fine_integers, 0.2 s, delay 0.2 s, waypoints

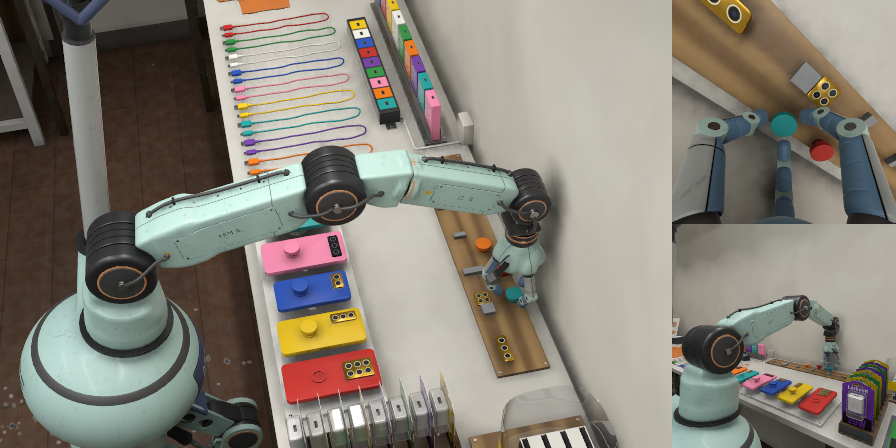R 666 -12 34, 0 0 -100, -18 98 0, 42, tips 0 -29 147, 25 14 147, -25 14 146. Base. Camera 205 -1138 1458, 8 69 -72, 98 -17 -6
66587,-1206,3425,2822,-31245,66,4168,0,-2905,14651,2496,1411,14656,-2500,1428,14647,0,0,0

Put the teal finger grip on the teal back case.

66579,-1211,3114,2653,-31273,59,1219,0,-1546,14619,1328,796,14708,-1347,796,14697,0,-50,0
